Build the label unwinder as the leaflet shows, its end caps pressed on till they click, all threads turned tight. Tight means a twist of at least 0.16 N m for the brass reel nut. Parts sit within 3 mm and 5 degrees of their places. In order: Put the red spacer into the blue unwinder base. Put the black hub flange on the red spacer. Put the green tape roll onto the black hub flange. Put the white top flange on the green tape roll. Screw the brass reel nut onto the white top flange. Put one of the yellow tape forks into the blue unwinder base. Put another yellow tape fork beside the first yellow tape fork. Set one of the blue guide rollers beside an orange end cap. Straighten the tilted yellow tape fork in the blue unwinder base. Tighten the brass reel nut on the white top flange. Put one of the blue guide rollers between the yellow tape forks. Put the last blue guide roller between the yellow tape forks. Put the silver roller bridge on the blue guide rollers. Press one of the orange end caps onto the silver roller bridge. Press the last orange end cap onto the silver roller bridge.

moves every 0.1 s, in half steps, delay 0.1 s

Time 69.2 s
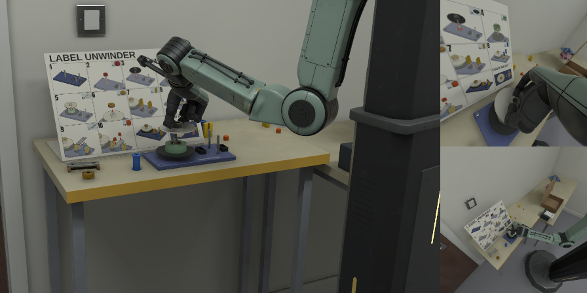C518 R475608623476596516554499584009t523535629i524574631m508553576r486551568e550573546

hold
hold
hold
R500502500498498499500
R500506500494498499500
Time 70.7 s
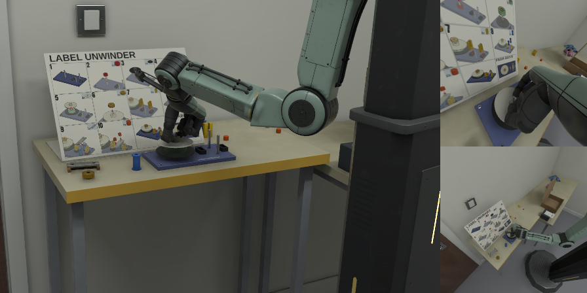C518 R474618622476596513553502585009t522535629i524574631m508553576r486551568e551573546

R500500500
hold
Rt501511496i501489495
Rt500504499i500496499
Rt500499500i501500500
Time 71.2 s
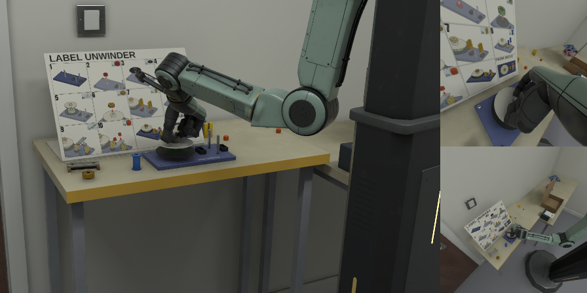C518 R474618622476596513553502585009t524535629i524574631m508554576r486552567e551573546

Ri501501500
Rt500499500
Rt500499500i500501500
Rt500497500i499503500
Rt500492501i499509499m500499504r500498504
Rt499492500i498509499m500498508r500498506
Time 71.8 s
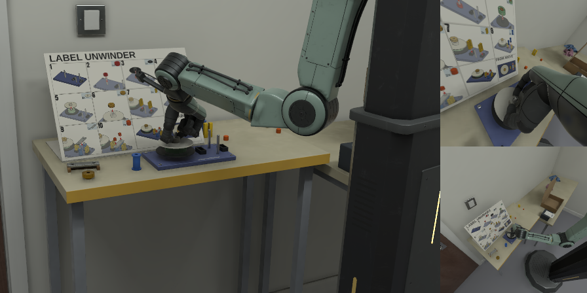C518 R474618622476596513553502585013t524533629i524577631m508554576r486552567e551573546

Rt499497499i499505499m500498509r500499506
Rt499501499m500500507r500499507
Rm500500505r500499506
R500498500m500500504r500499505
R500488500
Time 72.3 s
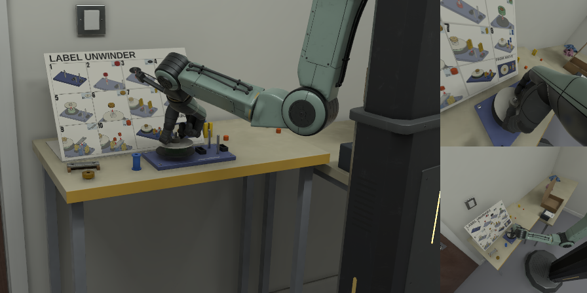C518 R474618622476596513553502585022t522527629i523585630m508552587r486549577e551573546

R500476500
R500468500
R500466500
R500478500
R500492500
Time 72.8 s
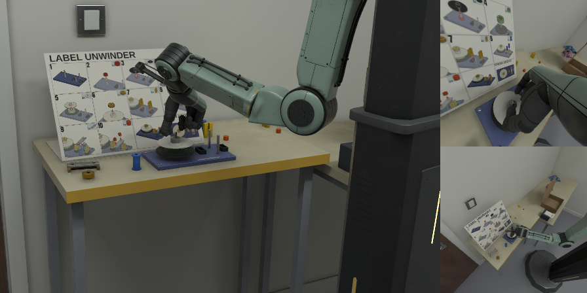C518 R474611622476596513553502585022t522527629i523585630m508552589r486549580e550573547

hold
hold
Rt500500501i500501503m499500501
Rt500494510i500510513m499502514
Rt501479519i501524519m498512537
Rt501467516i506529514m499545553
